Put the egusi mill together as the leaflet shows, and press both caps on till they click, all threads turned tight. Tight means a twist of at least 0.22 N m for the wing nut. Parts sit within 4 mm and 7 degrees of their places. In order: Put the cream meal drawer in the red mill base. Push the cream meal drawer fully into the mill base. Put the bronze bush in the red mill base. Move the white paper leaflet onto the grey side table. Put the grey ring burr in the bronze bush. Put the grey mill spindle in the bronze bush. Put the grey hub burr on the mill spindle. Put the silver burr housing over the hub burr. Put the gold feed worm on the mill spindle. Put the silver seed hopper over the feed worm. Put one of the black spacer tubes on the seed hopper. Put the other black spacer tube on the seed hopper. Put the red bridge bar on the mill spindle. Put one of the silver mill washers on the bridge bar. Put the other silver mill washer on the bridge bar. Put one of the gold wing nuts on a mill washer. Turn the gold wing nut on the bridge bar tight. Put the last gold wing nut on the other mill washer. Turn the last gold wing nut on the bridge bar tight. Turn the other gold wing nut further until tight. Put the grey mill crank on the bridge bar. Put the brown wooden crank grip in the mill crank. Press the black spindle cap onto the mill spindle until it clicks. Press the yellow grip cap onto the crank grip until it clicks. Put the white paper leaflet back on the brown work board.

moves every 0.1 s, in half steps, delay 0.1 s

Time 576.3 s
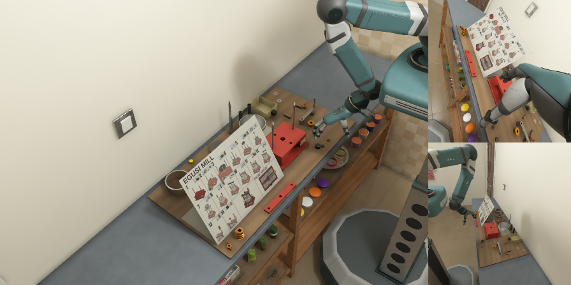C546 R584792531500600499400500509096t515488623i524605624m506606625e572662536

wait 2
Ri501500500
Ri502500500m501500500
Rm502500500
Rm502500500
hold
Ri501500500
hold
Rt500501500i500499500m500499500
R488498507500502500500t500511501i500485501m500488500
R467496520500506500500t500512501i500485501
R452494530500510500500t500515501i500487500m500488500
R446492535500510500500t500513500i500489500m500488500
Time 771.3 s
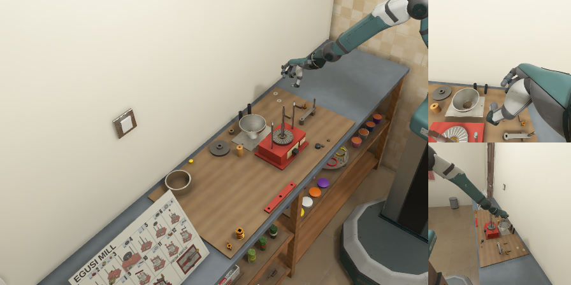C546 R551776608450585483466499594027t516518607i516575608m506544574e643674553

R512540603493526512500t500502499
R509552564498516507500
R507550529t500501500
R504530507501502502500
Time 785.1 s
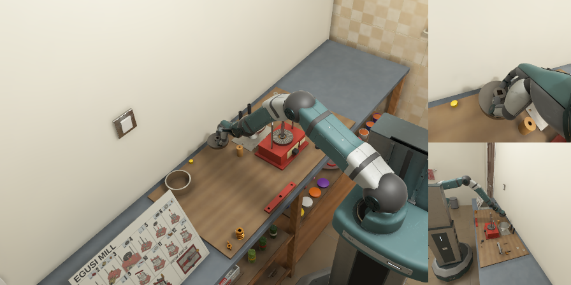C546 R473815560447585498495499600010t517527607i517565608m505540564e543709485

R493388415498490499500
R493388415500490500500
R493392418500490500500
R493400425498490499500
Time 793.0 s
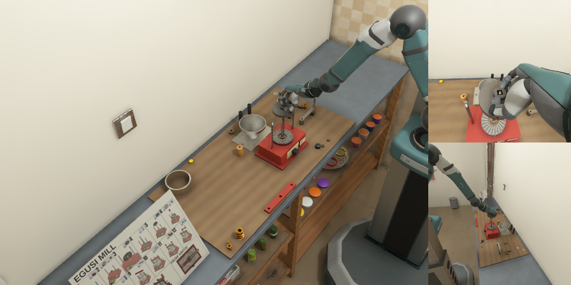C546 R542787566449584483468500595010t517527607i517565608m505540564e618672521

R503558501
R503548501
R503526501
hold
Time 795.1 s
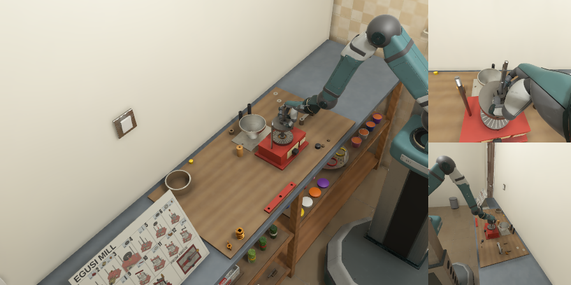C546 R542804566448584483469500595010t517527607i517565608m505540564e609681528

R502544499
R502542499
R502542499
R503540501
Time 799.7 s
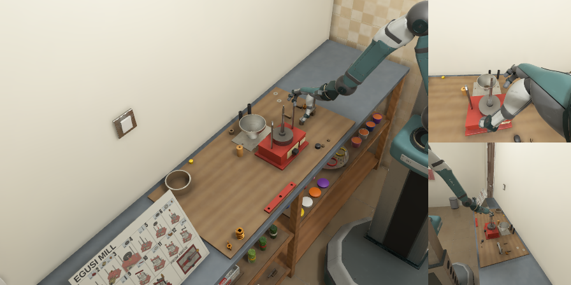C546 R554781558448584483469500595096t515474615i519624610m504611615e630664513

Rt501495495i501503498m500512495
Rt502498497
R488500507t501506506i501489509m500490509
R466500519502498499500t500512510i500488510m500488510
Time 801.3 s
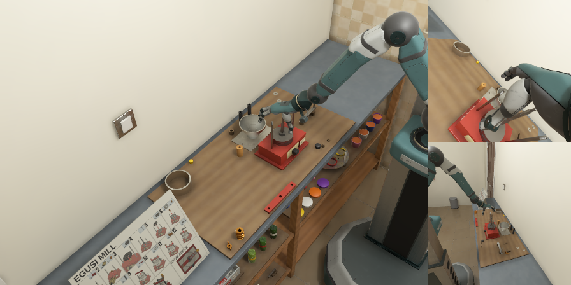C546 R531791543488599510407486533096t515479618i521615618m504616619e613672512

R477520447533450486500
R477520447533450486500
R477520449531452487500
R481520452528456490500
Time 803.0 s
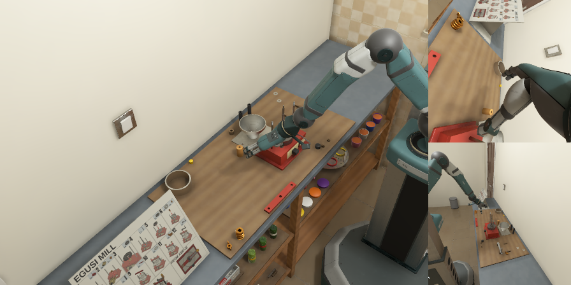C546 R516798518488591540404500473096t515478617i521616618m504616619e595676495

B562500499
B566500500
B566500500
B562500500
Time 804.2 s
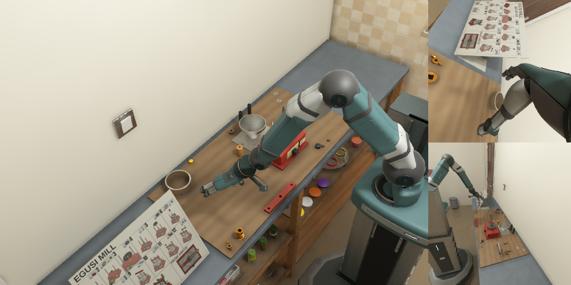C546 R479798482489591541403500474096t515478617i521616618m504616619e560676460

B500500449
B500500438
R501500502 B500500431
B500500428
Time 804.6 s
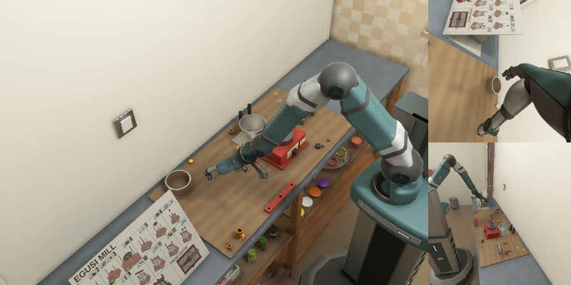C546 R485798504495591542401500490096t515478617i521616618m504616619e562676471

B500500431
B500500438
B500500449
B500500462
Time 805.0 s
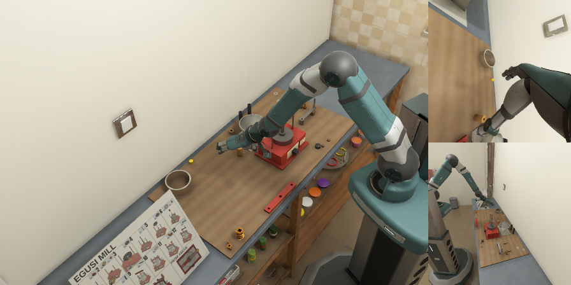C546 R497798530504591542400500509096t515478617i521616618m504616619e565676481

B500500478
R499500499
hold
R499498499
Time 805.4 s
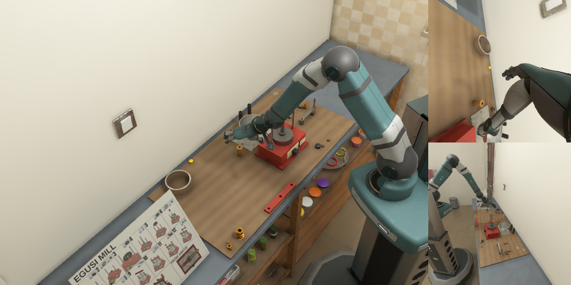C546 R501798537506591542401500515096t515478617i521616618m504616619e566676484

hold
hold
hold
R477508494500496500500
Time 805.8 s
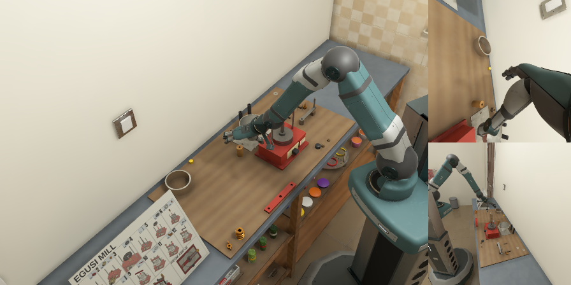C546 R501798536506591542401500515096t515478617i521616618m504616619e566676483

R451518486500492500500
R421530479500488500500
R404536473500484500500
R390540467500484500500
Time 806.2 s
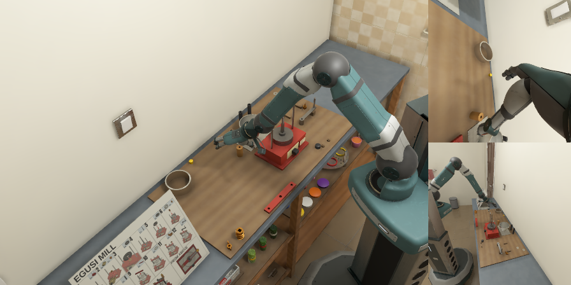C546 R483804532502591542400500505096t515478617i521616618m504616619e557683484

R383542465500484500500
R379544464501484501500
R379544464501484501500
R380542462501486501500
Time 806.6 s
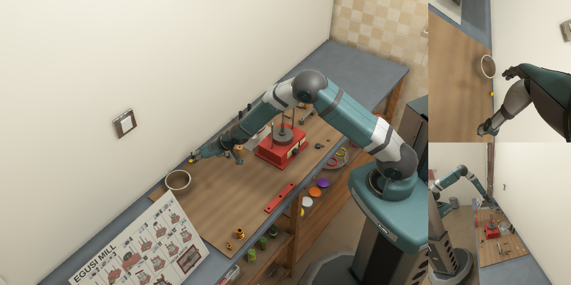C546 R461812526498591542400500495096t515478617i521616618m504616619e544697483

R382542464500486500500
R389540465500488500500
R403534469500490503500
R427524476500494503500
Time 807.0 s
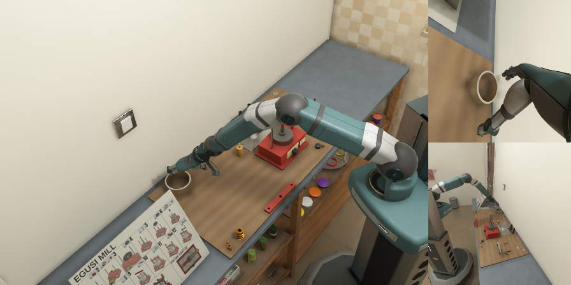C546 R437821519495591542401501486096t515478617i521616618m504617619e533715481

R449516482500496503500
R472508488
R490504496501498501500
R499500499
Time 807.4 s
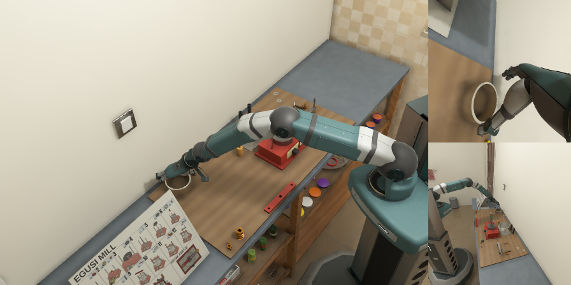C546 R432823518493591542401500484096t515478617i521616618m504617619e531722479

hold
hold
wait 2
R498518510500502500500
R498538518
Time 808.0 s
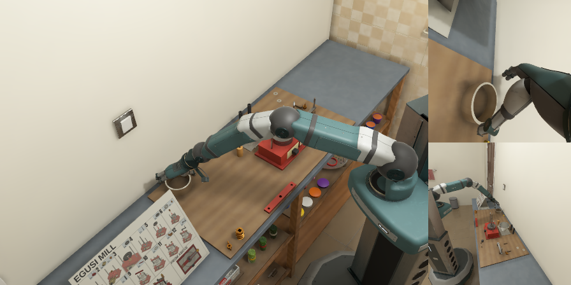C546 R432823518493591542401500484096t515478617i521616618m504617619e530724480

R497550523500504500500
R497548523
R497542520500502500500
R497532514500502500500
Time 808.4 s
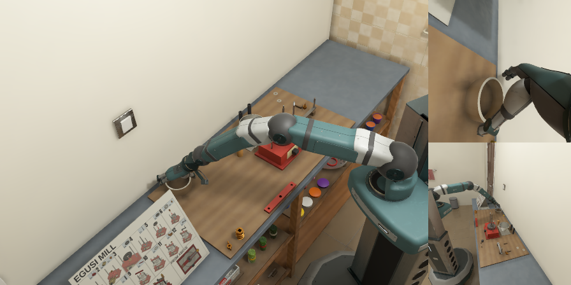C546 R431833522494591542401500486096t515478617i521616618m504617619e529734482

R500518508
R500506503
hold
hold
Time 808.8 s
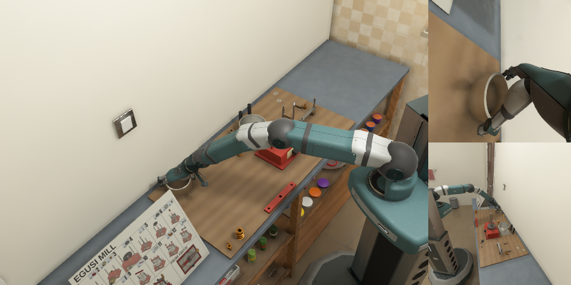C546 R431836524495591542401500487096t515478617i521616618m504617619e529737483

Rt500504502i500495503m500495503
hold
Rt500504502i500494503m500495503
Rt500502502i500495503m500495503
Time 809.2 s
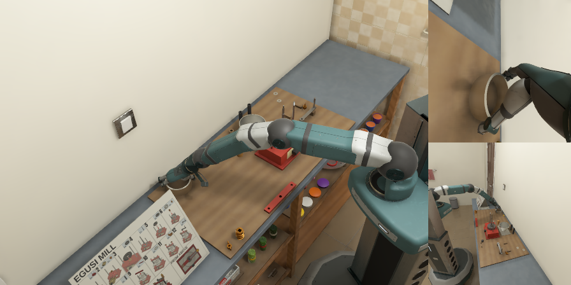C546 R431836524495591542401500487096t515481619i521611621m504612622e529737482

Ri500496503m500495503
Rt500501501i500496503m500495503
Rt500505502i500498500m500495501
Rt500505502i500499500m500495500
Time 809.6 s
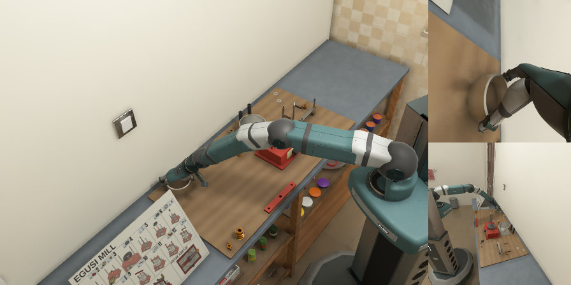C546 R431836524494591542401500487096t515483621i521607624m504606625e529737482

Rt500502502m500495500
Rt500499500i500501500m500499500
Rt500512503i500493502m500495501
Rt501528505i500484504m500491501
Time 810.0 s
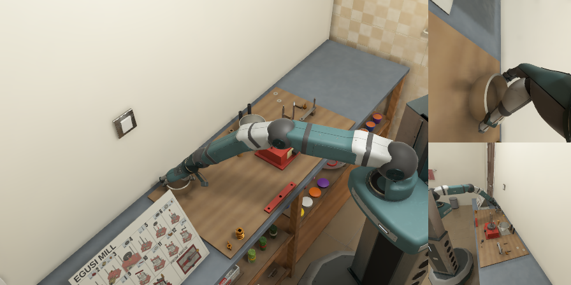C546 R431836524495591542401500487096t514483621i521606623m504604625e529737483

Rt502538505i499478504m500487501
Rm500486501
Rm500485501
Ri499479504m500484501
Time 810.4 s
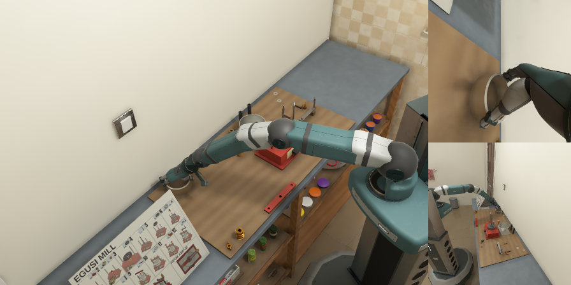C546 R431836524495591542401500487096t516489623i521605624m504604625e529737483

hold
hold
hold
Rt500532503i500482504m501491500
hold
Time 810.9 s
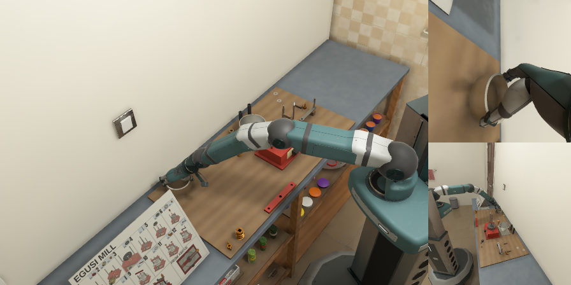C546 R431836524495591542401500487096t516489623i521606623m504605625e529737482

Rm501490500
Rt501530502i499480504m500488500
Ri499479504
Rt502529502i499484504m500487500
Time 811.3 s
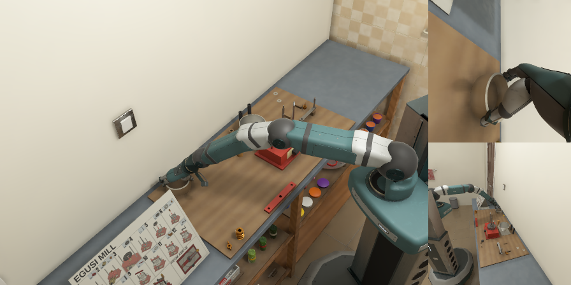C546 R431836524495591542401500487096t515492623i521608623m504607624e529737483

hold
R500502500
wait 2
R500474500
R500440500
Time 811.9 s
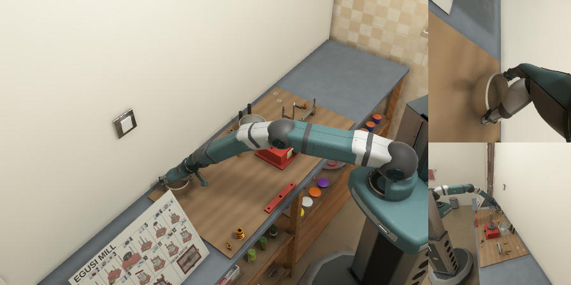C546 R431835524495591542401501487096t517493624i521610622m504608624e529736483

R499398499
R501376499
R501362499
R500358500
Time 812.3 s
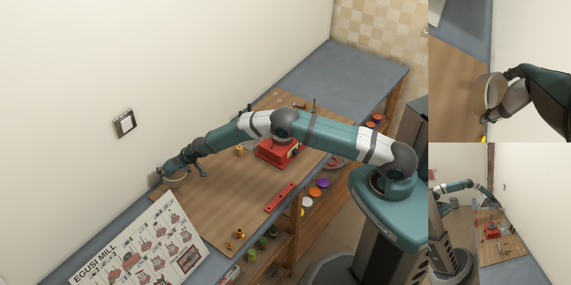C546 R431811524494591542401500487096t517493624i521610622m504608624e533717481

R500356500
R503356500
R507356502
R518360507500502500500
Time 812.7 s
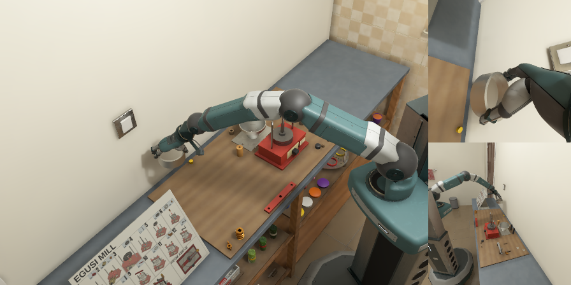C546 R431785524494591542401500487096t517493624i521610622m504608624e540700478

R549380519500506500500
R581404530500510500500
R611442540500514500500
R626474545500516500500
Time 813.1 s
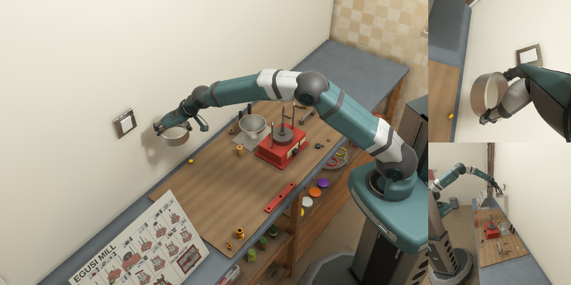C546 R447761529496591542400499493096t517493624i521610622m504608624e553683477

R632494548499518499500
R632500550499518499500
R636502552501520499500
R636502552501520499500
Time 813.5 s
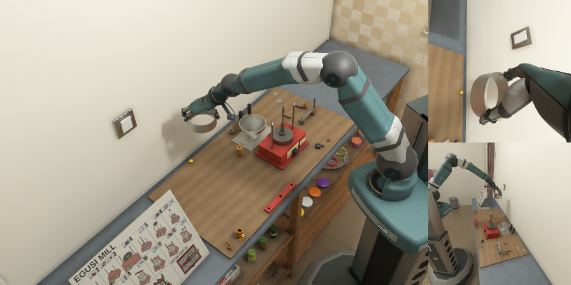C546 R471760538501591542400499504096t517493624i521610622m504608624e569671476

R636500552499522499500
R635500553499524499500
R635502553499524499500
R638502553501526499500
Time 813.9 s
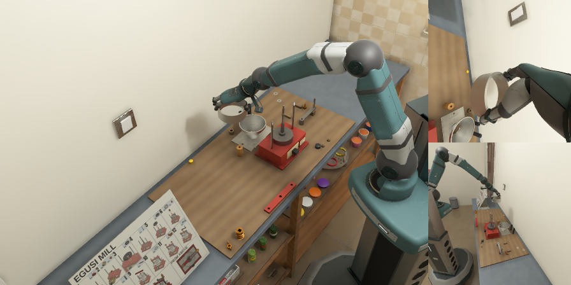C546 R499760547508591541402499520096t517493624i521610622m504608624e583665474

R636502555501526499500
R635506553499528499500
R631524552499528499500
R621550547501526499500
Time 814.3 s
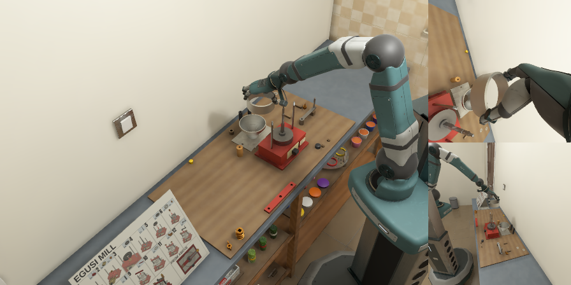C546 R527762557516591538408499539096t517493624i521610622m504608624e592662473

R590586538501520499500
R556614526501512499500
R527624513
R511622506500502500500
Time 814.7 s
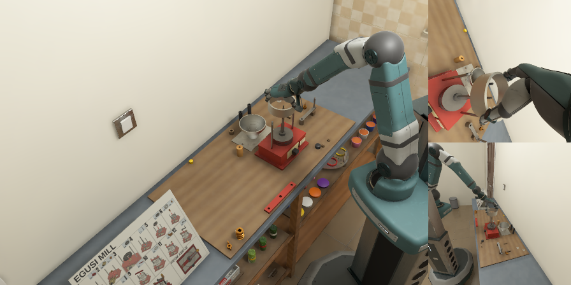C546 R543781564520591537413499550096t517493624i521610622m504608624e588667485

R504616501
R501608501500500500500
R499586501
R499560499
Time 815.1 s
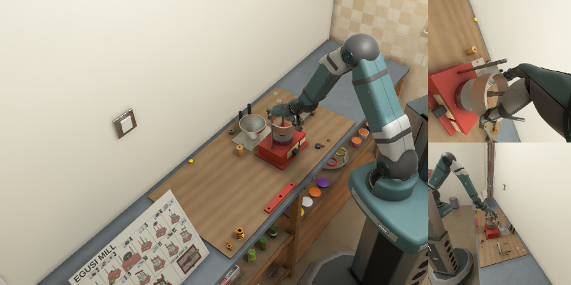C546 R543804564521591536414500550096t517493624i521610622m504608624e580678499

R500530497
hold
hold
hold
